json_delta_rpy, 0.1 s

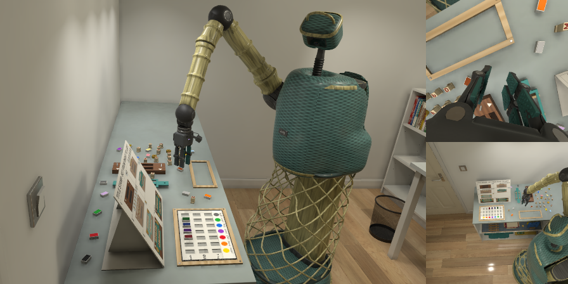R 662 -141 100, 0 1 -100, 88 47 1, 34. Base. Camera 1333 1163 799, -50 -78 -37, -86 50 9

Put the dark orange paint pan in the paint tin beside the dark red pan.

{"arm": {"position": {"x": -7.6, "y": -18.9, "z": -2.7}, "rotation": {"roll": 0.0, "pitch": 0.2, "yaw": -1.8}}}
